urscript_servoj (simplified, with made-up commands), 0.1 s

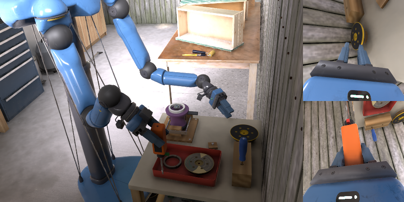R joints 26 26 111 28 -97 -26, 631 -369 1094, 71 18 -69, -24 97 0, 46. L joints 3 15 77 53 -42 30, 704 128 898, 78 -49 -37, -32 20 -93, 28. Torso joints 684. Base. Camera 1063 -1038 1720, -48 71 -51, 86 50 -11
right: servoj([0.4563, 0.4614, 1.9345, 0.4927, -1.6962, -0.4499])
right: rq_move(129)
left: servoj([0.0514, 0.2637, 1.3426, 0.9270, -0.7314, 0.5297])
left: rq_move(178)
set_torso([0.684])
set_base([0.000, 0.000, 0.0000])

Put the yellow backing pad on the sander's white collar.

right: servoj([0.4561, 0.4619, 1.9368, 0.4927, -1.6982, -0.4487])
right: rq_move(156)
left: servoj([0.0525, 0.2729, 1.2546, 1.0773, -0.6682, 0.3729])
set_base([0.000, 0.000, 0.0002])
